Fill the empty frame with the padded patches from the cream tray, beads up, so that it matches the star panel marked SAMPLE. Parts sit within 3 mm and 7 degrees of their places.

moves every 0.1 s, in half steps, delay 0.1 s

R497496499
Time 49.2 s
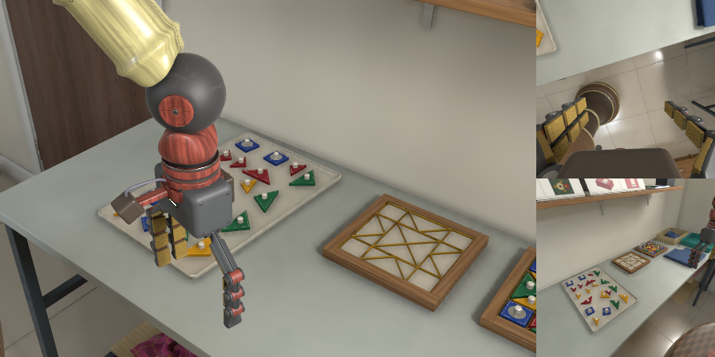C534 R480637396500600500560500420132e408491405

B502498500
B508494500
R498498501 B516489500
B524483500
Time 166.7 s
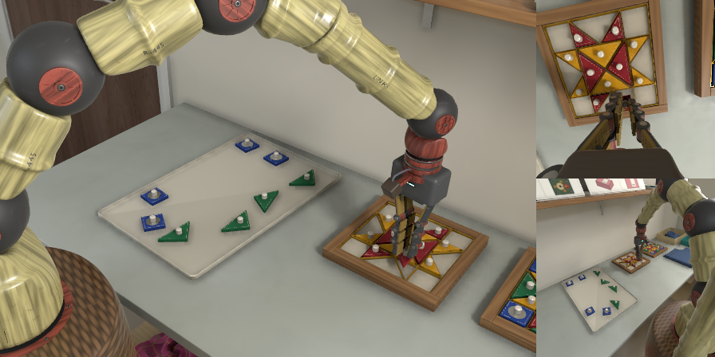C534 R567685476499600500569501428010e485557444

R500496500
hold
R497498499499500498500
R497498499
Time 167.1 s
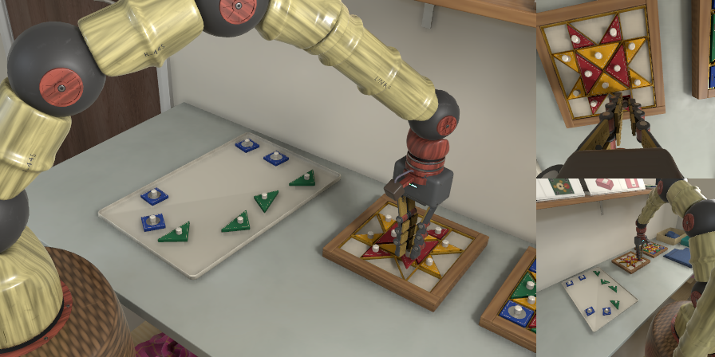C534 R568685476500600500569500428010e485557444

hold
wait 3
R497494502
hold
hold
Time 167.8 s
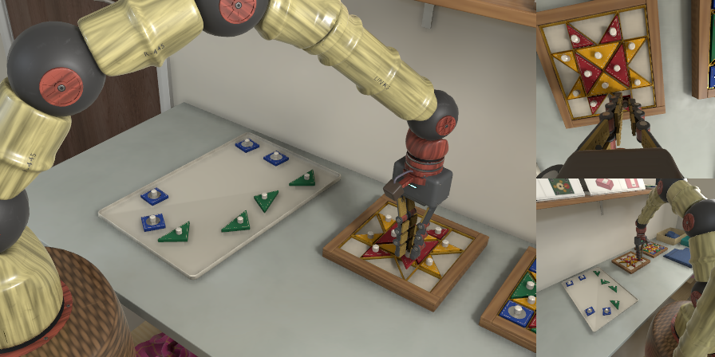C534 R568685476500600500569500428010e485556444

hold
R500510500
R500524500
R500530500
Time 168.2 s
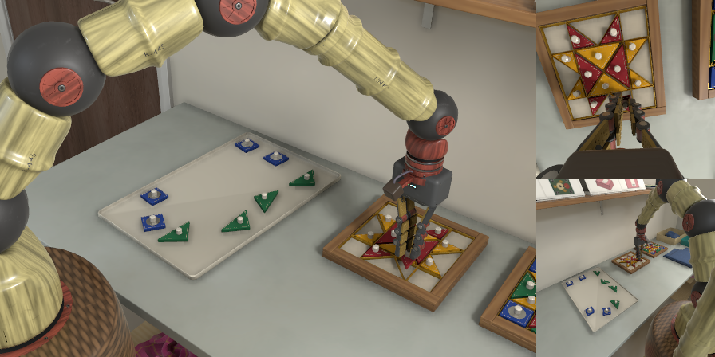C534 R568688476500600500569500428010e486558445

R499522498
R497512499
R497506499
R497502499
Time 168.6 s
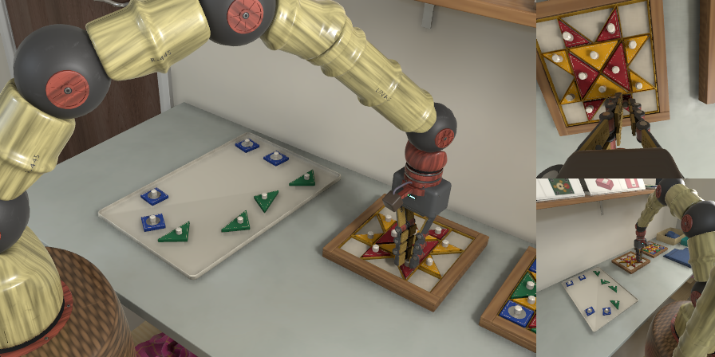C534 R568692476500600500569500428010e487560445

hold
hold
hold
R497498499500500500513
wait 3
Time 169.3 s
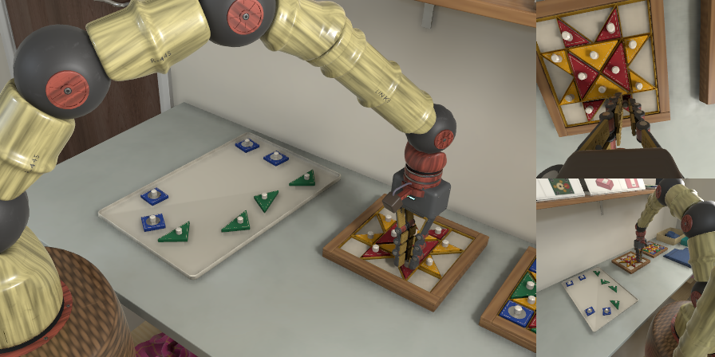C534 R568692476500600500569500428012e487560445

hold
hold
R498492501
R497478499
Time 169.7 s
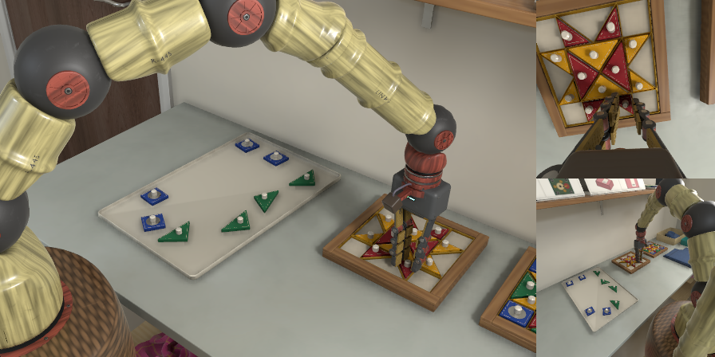C534 R568692476500600500569500428023e487560445

R495464503
R480458518500498500500
R463464539500496500500
R445472562500494500500
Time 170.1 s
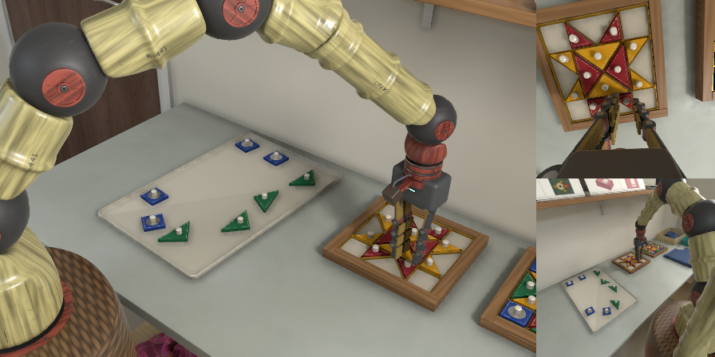C534 R566686478500600500570500428023e484556446

R436476578500494500500
R426482591500492500500
R424484600500490500500
R425488604501488502500
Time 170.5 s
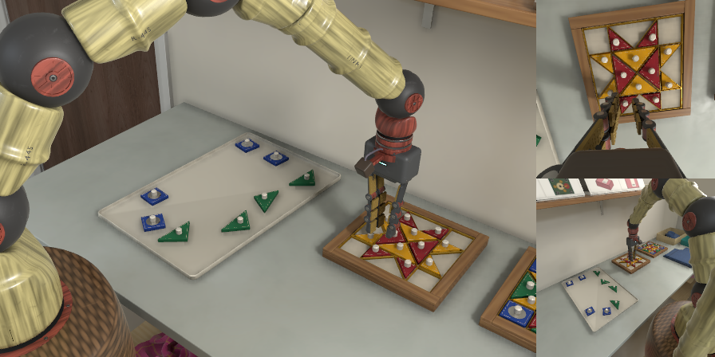C534 R553682495501600500573499432023e475551454

R430492605501488502500
R434496608501490502500
R437498613501490502500
R443502614501488502500
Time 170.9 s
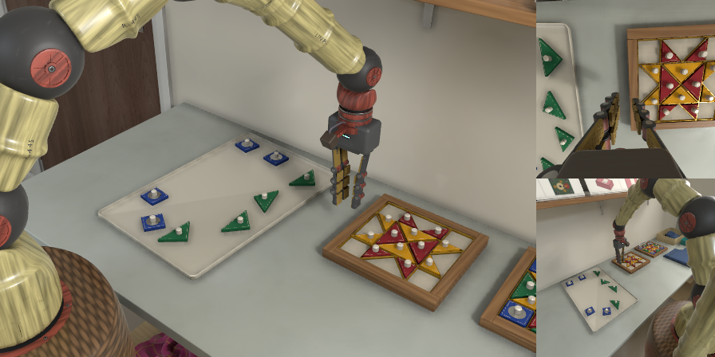C534 R539681517500600499578499438023e469552465

R447506613503488501500
R452510610503490501500
R458512604503490501500
R468518590502490499500
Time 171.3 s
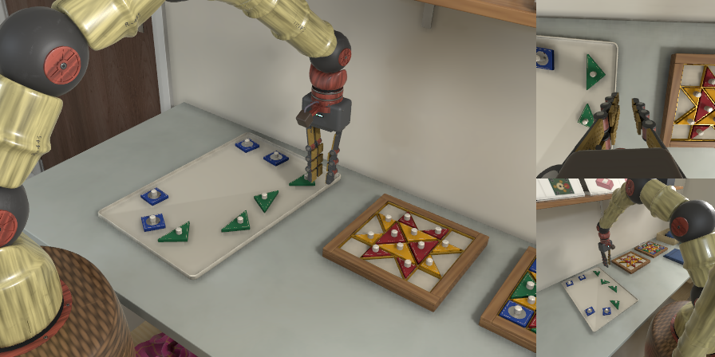C534 R528683540500600499583500444023e465558477

R476522573502492499500
R483524551503494501500
R489526531
R496526512
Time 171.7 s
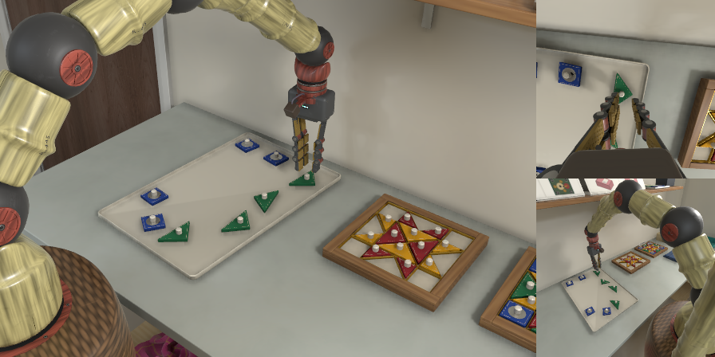C534 R523689554500600499586500449023e464565485

R498526504
R499522498
R498518497
R501508497
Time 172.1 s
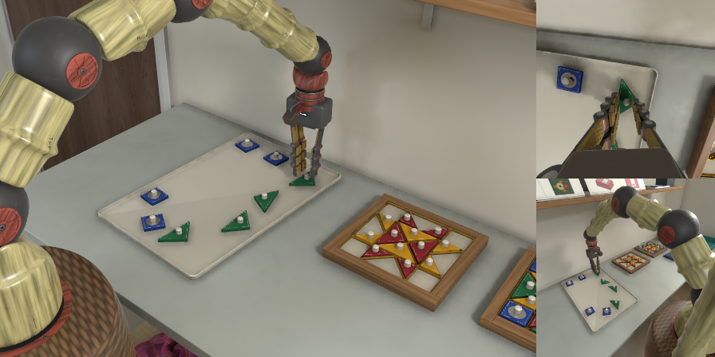C534 R523695556500600500586500449023e465568486

hold
hold
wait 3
R501496494
hold
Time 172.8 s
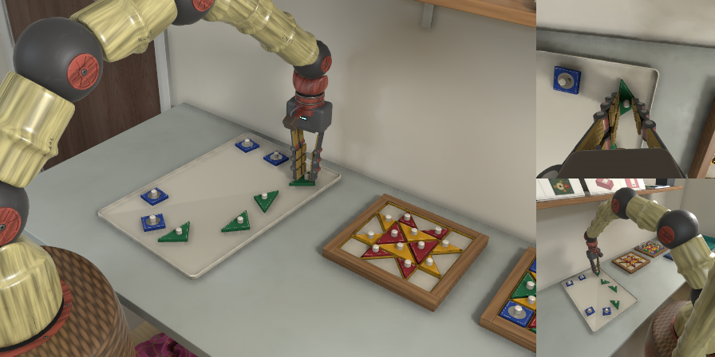C534 R523696556500600500586500449023e466568486

hold
hold
R498496497500500500485
hold
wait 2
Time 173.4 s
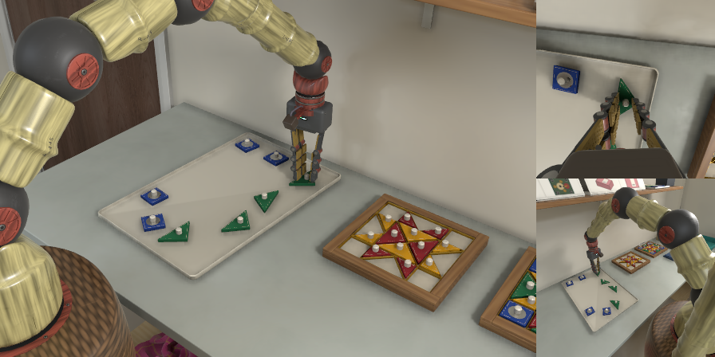C534 R523695555500600500586500449023e466568486

hold
hold
hold
hold
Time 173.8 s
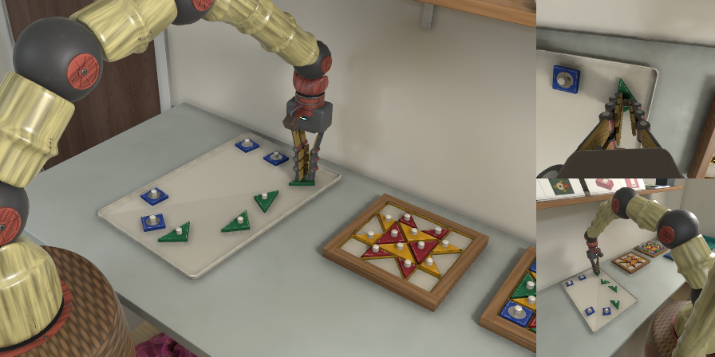C534 R523696555500600500586500449011e466568486

R501494497
R501478497500500500497
R502460496
R520450490500506500500
R538454478500516500500
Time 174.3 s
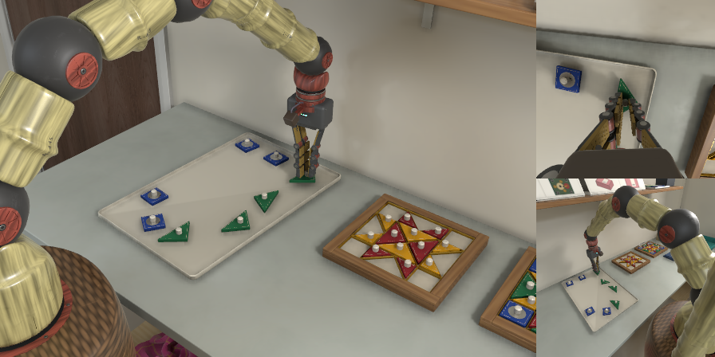C534 R524691555500600500586500449011e465565485

R565462464500530500500
R585468454500544500500
R597476444500556500500
R601482436500566500500
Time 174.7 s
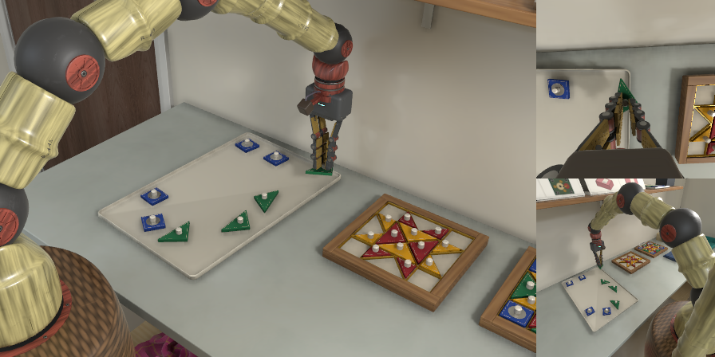C534 R538684548500600500571500430011e472566480

R602486429500570500500
R601490424500572500500
R598494419499572498500
R594498417501572497500
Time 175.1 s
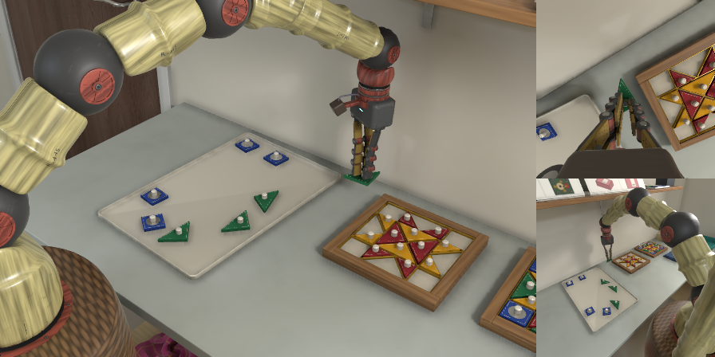C534 R559682534499600500529500404011e483572473

R587502417501570497500
R579504420500570500500
R567508427500562500500
R555510438499552498500
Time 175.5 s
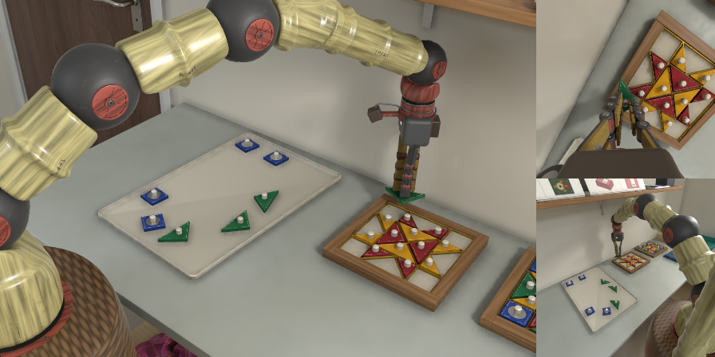C534 R576683518499600500479500402011e492578465

R535508455499536498500
R519506471501522497500
R506502487501510497500
hold
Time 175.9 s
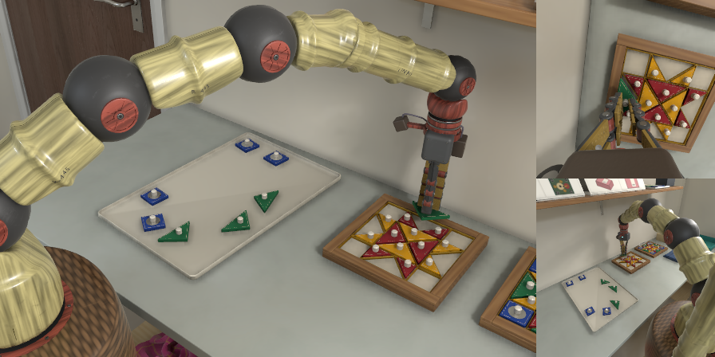C534 R584686509500600500457500410011e495580462

R497496499
hold
hold
hold
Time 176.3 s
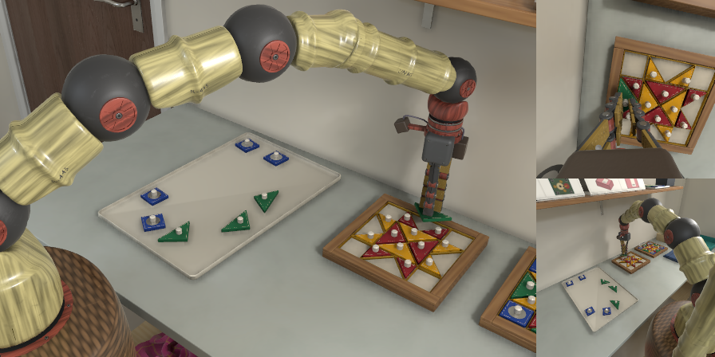C534 R584686509500600500457500410011e495580462

hold
R496496501
R496496501
hold
hold
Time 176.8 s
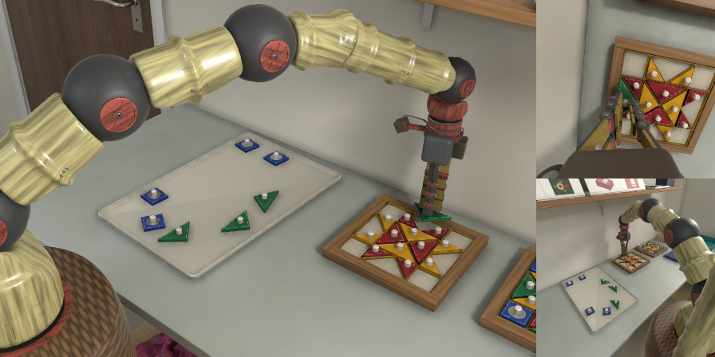C534 R583686510500600500457500410011e495580462

R493508500
R490522499500498500500
R490528499
R497522499
R499512498
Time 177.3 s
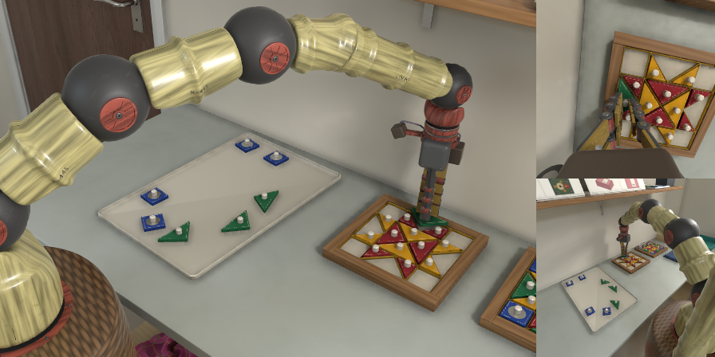C534 R582690510500600500458500409011e495582462

R499506498
R496502498
hold
hold
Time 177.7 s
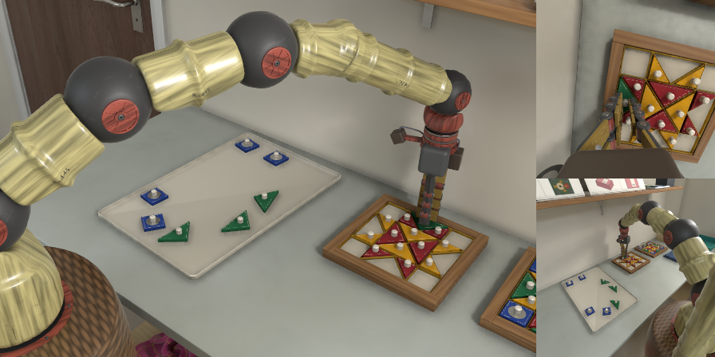C534 R583692510500600500458500409011e496583462

R497498499
R497498499500500500513
hold
hold
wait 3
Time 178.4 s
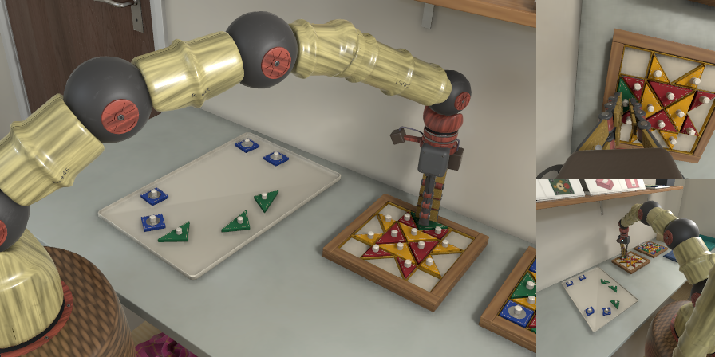C534 R582692510500600500458500409019e496583463

hold
hold
R497492499
R497478499
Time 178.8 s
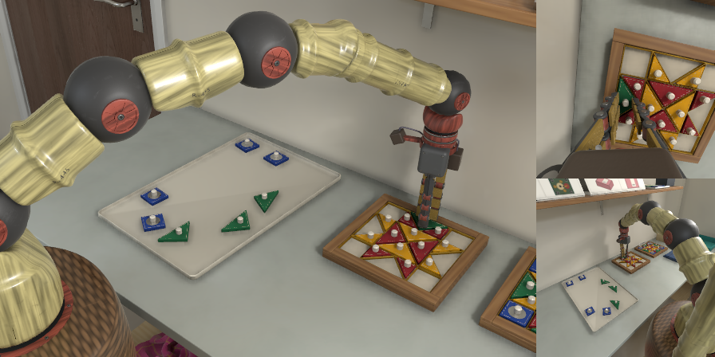C534 R582692510500600500458500409024e496583462

R494462499
R473456499500496500500
R442462500500490500500
R411470503500482500500
